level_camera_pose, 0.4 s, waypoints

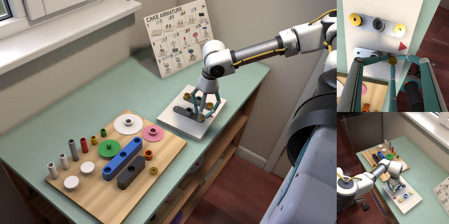R 187 780 812, 0 100 0, 66 0 -75, 31, tips 0 -22 199, 19 11 200, -19 11 200. Base. Camera 830, 5 69 73, 100 -7 0
R547695453500600500566500425031t500500500i500500500m500500500 B500500500

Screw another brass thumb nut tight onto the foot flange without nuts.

R547696453499600500594500465009t500507499i490494498m509495498
